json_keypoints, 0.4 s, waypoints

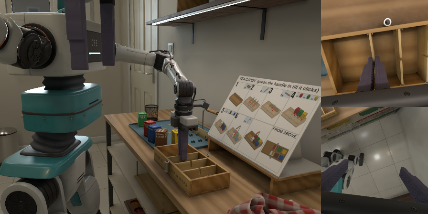R 288 -359 417, 0 0 -100, 0 -100 0, 128. L 438 95 48, 0 0 -100, 49 -87 0, 4. Base. Camera 454 -798 432, -11 97 -21, 99 11 1
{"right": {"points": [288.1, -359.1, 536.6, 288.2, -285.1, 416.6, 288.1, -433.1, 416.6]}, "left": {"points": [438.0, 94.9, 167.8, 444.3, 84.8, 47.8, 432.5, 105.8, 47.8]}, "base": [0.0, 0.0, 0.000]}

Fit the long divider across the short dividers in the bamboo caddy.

{"right": {"points": [288.2, -359.1, 536.7, 288.2, -285.1, 416.7, 288.2, -433.1, 416.7]}, "left": {"points": [438.0, 95.1, 167.8, 448.7, 77.0, 47.8, 428.1, 113.7, 47.8]}}
